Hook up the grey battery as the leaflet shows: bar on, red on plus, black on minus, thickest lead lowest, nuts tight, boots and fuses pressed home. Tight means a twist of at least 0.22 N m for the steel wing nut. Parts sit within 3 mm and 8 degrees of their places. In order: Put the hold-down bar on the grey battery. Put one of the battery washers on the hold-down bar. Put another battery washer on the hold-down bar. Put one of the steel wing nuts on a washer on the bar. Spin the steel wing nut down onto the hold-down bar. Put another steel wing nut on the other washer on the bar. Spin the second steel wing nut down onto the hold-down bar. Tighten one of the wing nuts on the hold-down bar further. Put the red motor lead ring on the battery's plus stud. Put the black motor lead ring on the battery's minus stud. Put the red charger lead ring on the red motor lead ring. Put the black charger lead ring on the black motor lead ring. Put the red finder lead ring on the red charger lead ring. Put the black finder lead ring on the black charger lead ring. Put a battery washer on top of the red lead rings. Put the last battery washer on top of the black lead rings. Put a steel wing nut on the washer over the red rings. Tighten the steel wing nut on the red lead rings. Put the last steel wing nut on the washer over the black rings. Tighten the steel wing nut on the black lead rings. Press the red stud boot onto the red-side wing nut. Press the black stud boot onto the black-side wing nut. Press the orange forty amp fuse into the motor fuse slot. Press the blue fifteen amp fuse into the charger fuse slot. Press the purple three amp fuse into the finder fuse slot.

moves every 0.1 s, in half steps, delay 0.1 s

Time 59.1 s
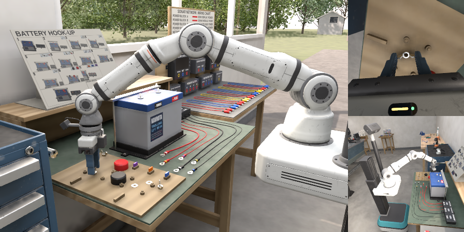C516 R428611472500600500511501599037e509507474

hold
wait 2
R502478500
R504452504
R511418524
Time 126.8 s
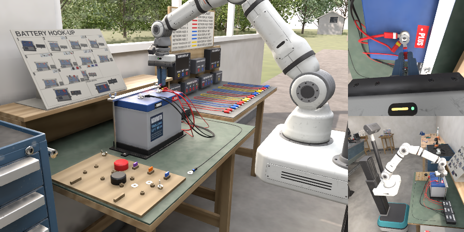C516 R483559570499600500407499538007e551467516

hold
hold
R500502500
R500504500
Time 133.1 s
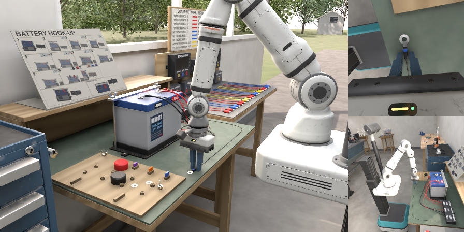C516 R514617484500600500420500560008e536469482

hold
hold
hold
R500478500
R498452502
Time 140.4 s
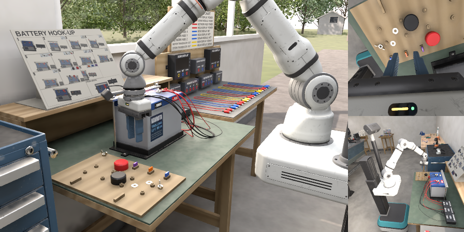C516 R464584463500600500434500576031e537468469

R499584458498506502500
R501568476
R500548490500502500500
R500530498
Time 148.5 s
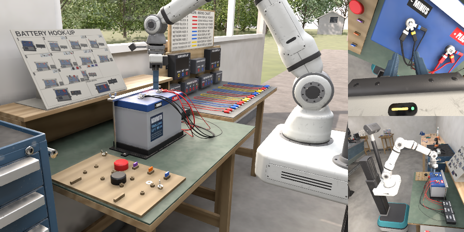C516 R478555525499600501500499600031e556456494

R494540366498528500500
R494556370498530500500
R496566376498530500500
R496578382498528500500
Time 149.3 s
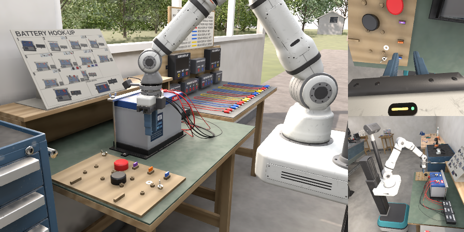C516 R476586473500600500541500591031e543463474

R495586410500524500500
R496578434498518502500
R499570460498510502500
R501552482
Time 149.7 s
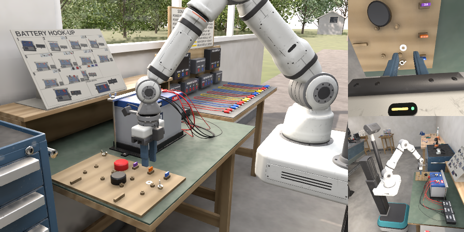C516 R475603458499600501553500585031e533472466

R498532494
R498514498
R500504500
R500500500
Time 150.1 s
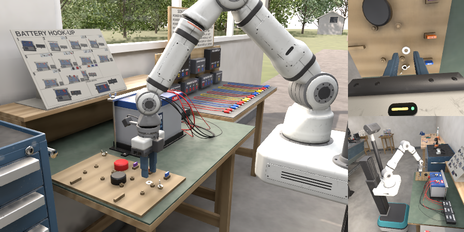C516 R475607457499600500553500585031e531475465

hold
R500502500
R500512500
R500524500
R500530502
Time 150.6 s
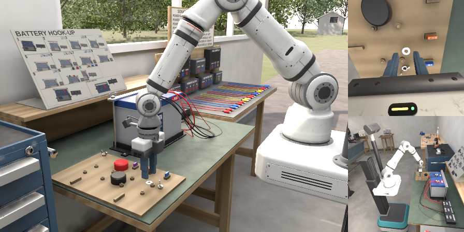C516 R475610457499600500553500585031e529476465

R500530502
R500522500
R500514500
R500506500
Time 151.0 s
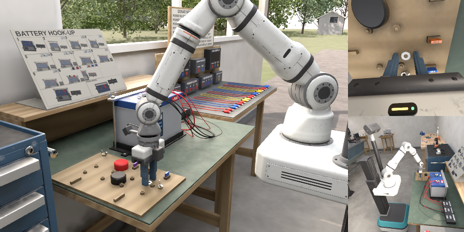C516 R475615457499600500553500585031e526479464

hold
hold
R500502500500500500485
hold
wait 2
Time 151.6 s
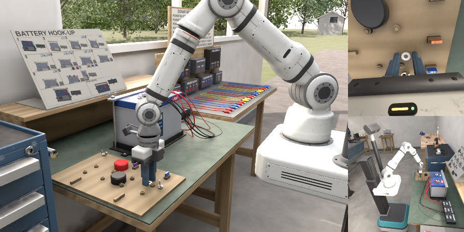C516 R475615457499600500553500585022e526479464

hold
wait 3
R500482500
R500456504
R497424526500492500500
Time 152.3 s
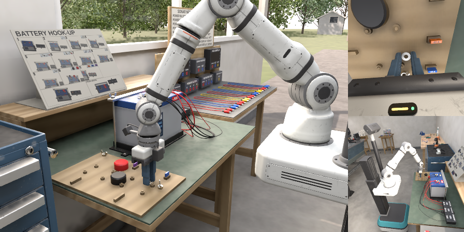C516 R475614457499600500553500585019e527479465

R493402550500484500500
R488394574500478500500
R485398586500472500500
R485400590500470498500
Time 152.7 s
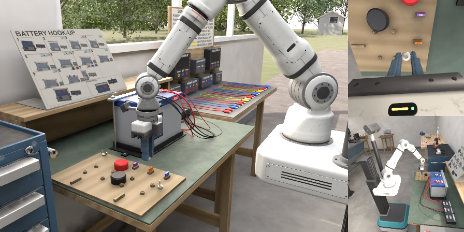C516 R473592470499600500542501591019e539466474

R485400592502470498500
R485402594502472500500
R485408598502472500500
R485416604500470500500
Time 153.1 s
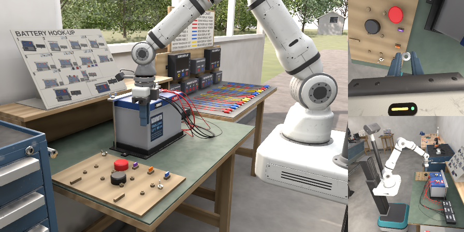C516 R470570490499600500521501598019e548460483

R483424612500470500500
R480438617502470500500
R480452621502468500500
R481470615502470500500
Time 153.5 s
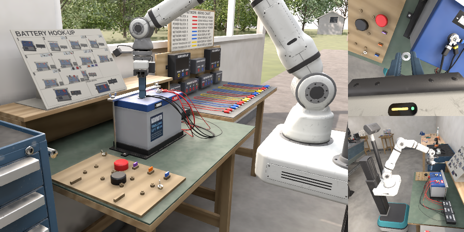C516 R467556511499600499501501600019e549460490

R483486602502474500500
R488512574502482500500
R493534546502490500500
R497536522
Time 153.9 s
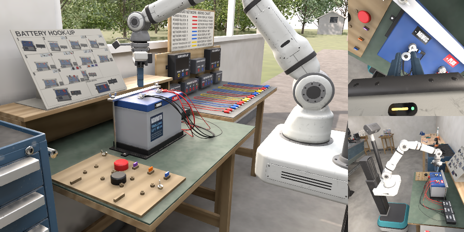C516 R463553532499600500482500598019e545465499

R500528506500498500500
R500514500
hold
R500500500
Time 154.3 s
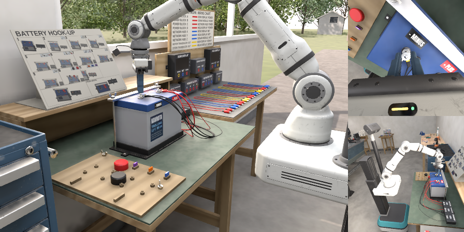C516 R463559535499600500479500598019e543467501

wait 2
R500502500
R500504500
R500506500
R500508500
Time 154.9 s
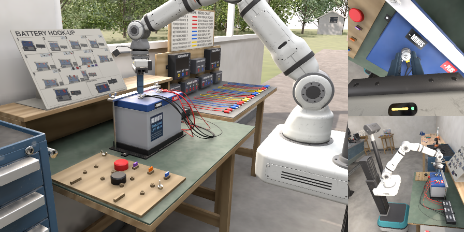C516 R462560535499600500479500598019e542468501

R502508500
R502508500
R500508500
R500510500
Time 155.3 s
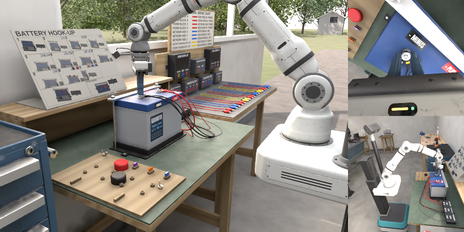C516 R463562535499600500479500598019e542468502

hold
hold
hold
hold
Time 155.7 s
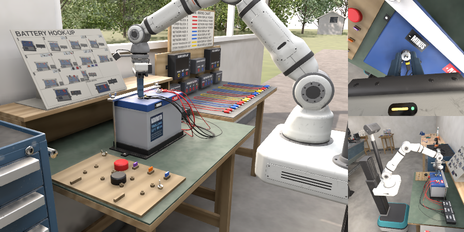C516 R463563535499600500479500598019e542468502

R500500500500500500510
R500500500500500500509
hold
hold
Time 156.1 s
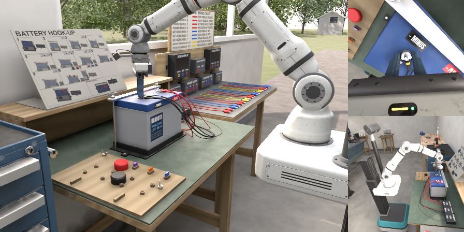C516 R463563535499600500479500598028e542468502

hold
hold
R500476498
R494450494
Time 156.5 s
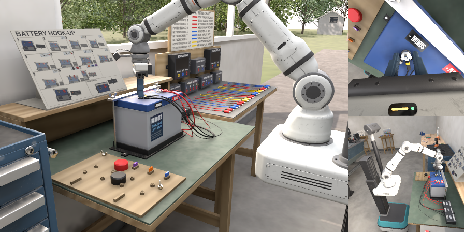C516 R462561535499600500479500598028e542468501

R477418479502492500500
R455400463504484500520
R432408444504478500500
R420434432506476500500
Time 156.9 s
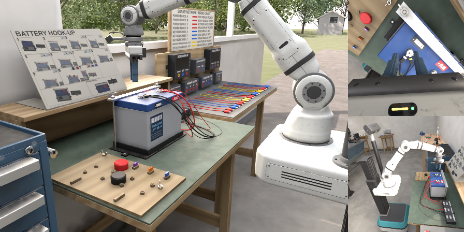C516 R456544530499600502472498596036e542466498

R418476432506474498500
R426516436506472498500
R438566446506470498500
R447606454506472500500
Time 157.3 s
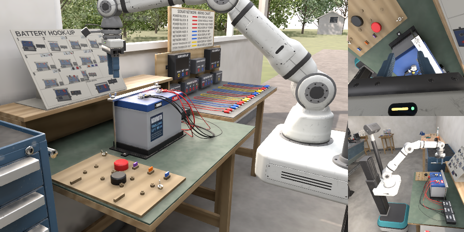C516 R438544514499600507451494587048e529478491

R459628463504476500500
R471634471504478498500
R477638477506478498500
R479638479506476500500
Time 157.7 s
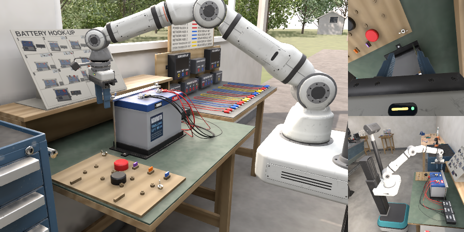C516 R430573507499599510436492577048e519490488

R483628481504478500500
R486616488504480498500
R496596500504486500500
R506576512502492500500
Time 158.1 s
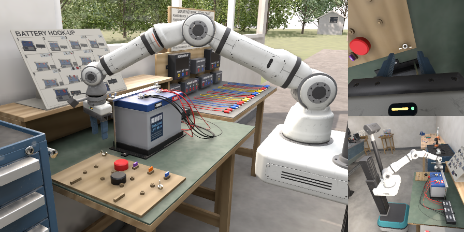C516 R427596505499599513426490567048e513500487

R512546516
R510528514
R506512506
R502504502
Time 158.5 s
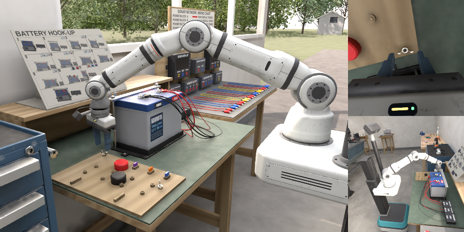C516 R429606508499599514425490565048e511505488

hold
hold
R500512500
R500526500500502500500
R500528502
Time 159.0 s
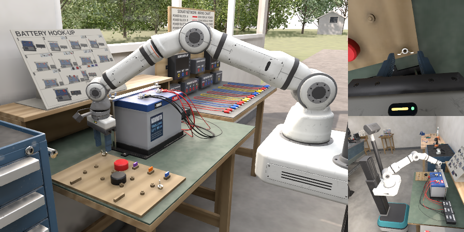C516 R429609508499599514425490566048e510507488

R500518502
R502508500
hold
hold
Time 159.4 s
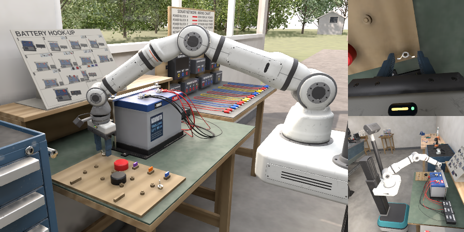C516 R429611508499599514426490566048e510508489

hold
R500500500500500500483
hold
hold
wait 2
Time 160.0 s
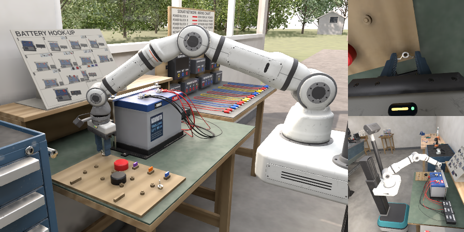C516 R429611508499599514426490566037e510508489

hold
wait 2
R500478500
R498450498500502500500
R494412488500514500500
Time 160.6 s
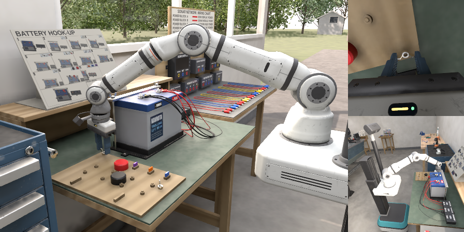C516 R429607508499599514426490566037e511505488

R489386478498528500500
R483372469498540500500
R481368467498548500500
R485368472500556500500
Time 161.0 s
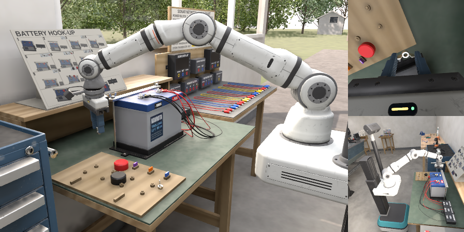C516 R426580502502599512447491584037e514498485

R495368482500560498500
R516380506500554498500
R541400537500542498500
R566428570500524500500
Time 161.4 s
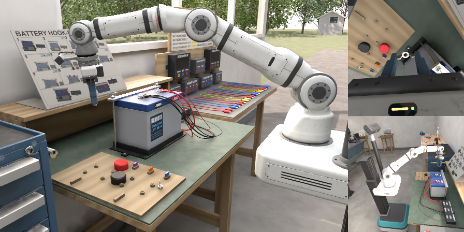C516 R429555503507599511483490598037e517493486

R581456590
R589478601
R591490605
R591496605
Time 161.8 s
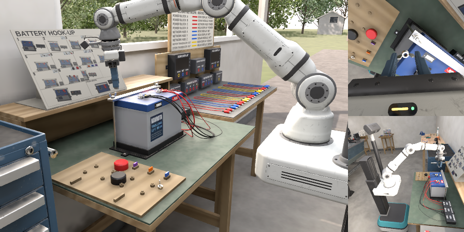C516 R445549521507599510486491599037e528479492

R591496605
R589494605502500498500
R589494603
R583498595
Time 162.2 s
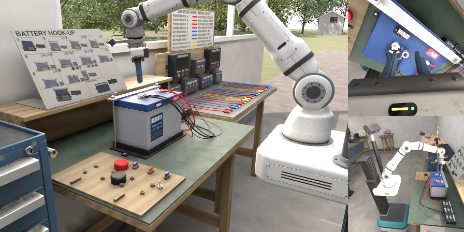C516 R467548547507599511486490599037e544467503

R572502582
R552520562
R533536539
R515538518
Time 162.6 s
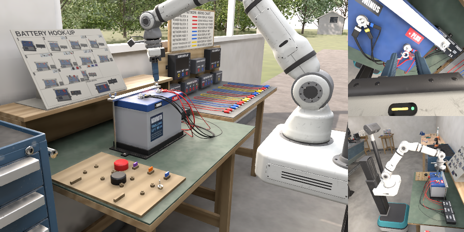C516 R479552561508599511486490599037e549465508

R506528506
R502516500
hold
hold
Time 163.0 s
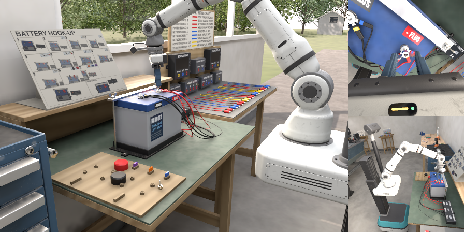C516 R479556561508599511486490599037e549466509

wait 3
R500500500
R500504500
R500508500
R500510500
R500510500
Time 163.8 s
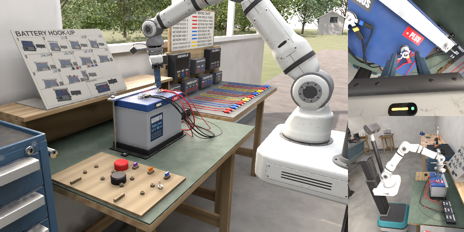C516 R479557561508599511486490599037e548466509

R500510500
hold
hold
R500502500500544500500
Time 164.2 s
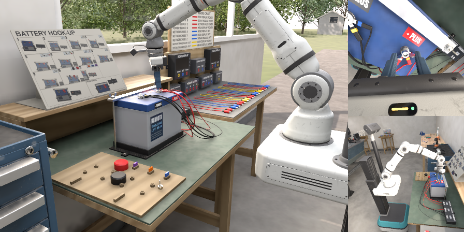C516 R479559561508599511486490599037e548466509

R500500500500588500500
R500500500500608500500
R500500500500610502500
R500500500500610502500
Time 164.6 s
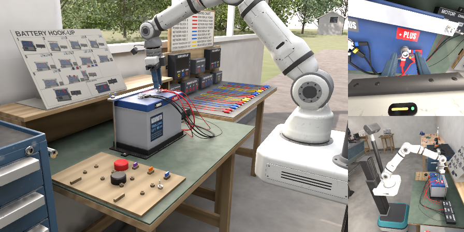C516 R479559561513599506537490592037e546469511

R500500500500610502500
R500500500500610500500
R500500500500610500500
R500500500500610502500
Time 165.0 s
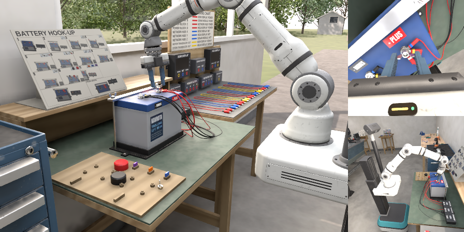C516 R480559561513599495593490536037e545471515

R500500500500602502510
R500500500500564500508
hold
hold
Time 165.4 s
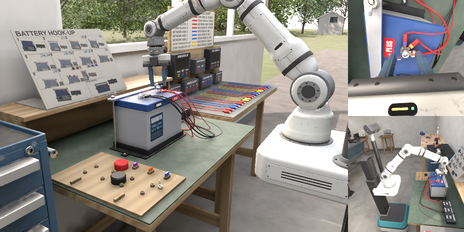C516 R480559561506599488595490469047e547471517

R500500500500500502500
hold
hold
R504498512514498506500
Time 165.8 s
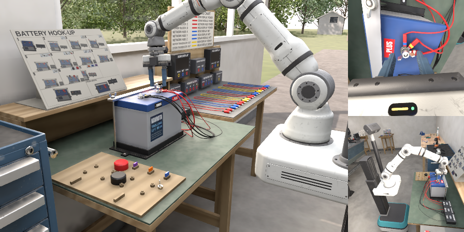C516 R479559561505599488594491468045e547471517

R511498524526498511500
R533498519520500509500
R554500508508498504500
R559500484502488502500
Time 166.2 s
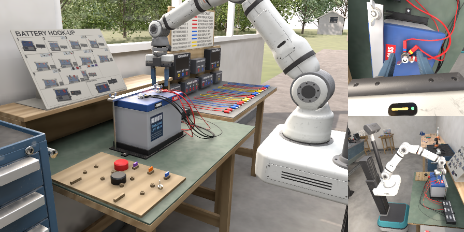C516 R484559565500600500595500468045e554464513

R547498459500478500500
R510498448500474498500
R473500453500472498500
R449502480500472500500
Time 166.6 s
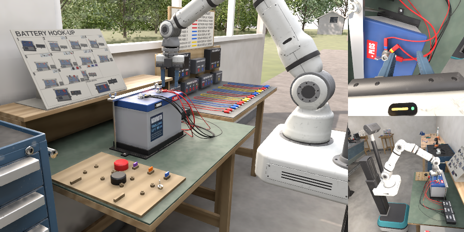C516 R490559557500600501599501483045e557460507

R441502516500472500500
R460502551498472500500
R492502568500472500500
R532500557500472502500
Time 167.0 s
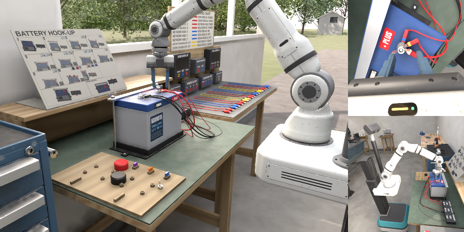C516 R481559562500600500600500504045e551466513

R557498528500472500500
R554498488500472500500
R535500457500472500500
R496500448500472500500
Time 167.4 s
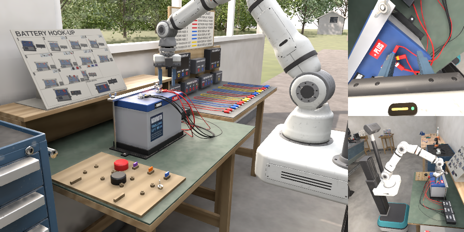C516 R490559566499600500597501522045e556463513

R459498457500472500500
R440500494500472500500
R441502528500472500500
R468502555500472500500
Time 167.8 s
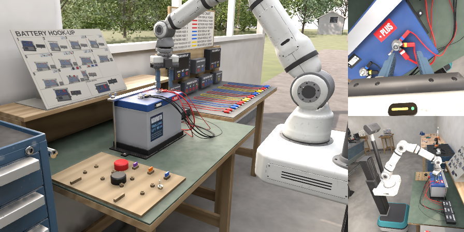C516 R483559560500600501589500545044e551465512

R502500566500472500500
R539498545500474500500
R558500514500474500500
R549500477500472500500
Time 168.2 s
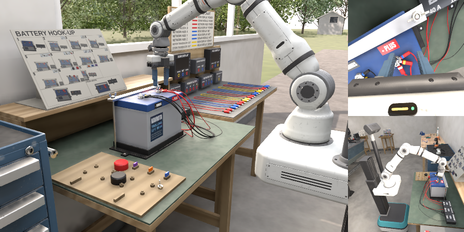C516 R485559570499600500578500562045e553466516

R521498451500472500500
R480500447500472500500
R447500464500472500500
R436500502500472500500
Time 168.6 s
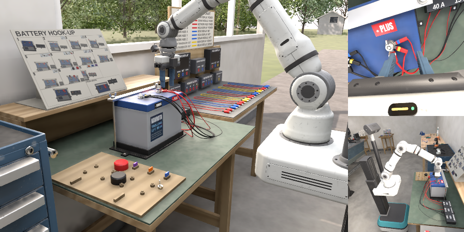C516 R486559562499600501564500577044e553464511

R445500536500472500500
R478502559500472500500
R516502561500474500500
R545500533500474502500
